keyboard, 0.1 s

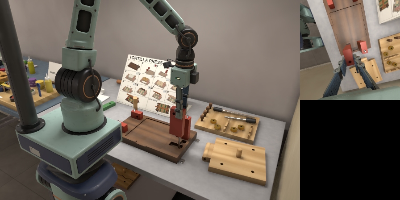R 118 454 796, 0 100 1, 53 -1 85, 25. Base. Camera 1500, 0 45 89, 100 0 0

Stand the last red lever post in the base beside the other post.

> f9 x25
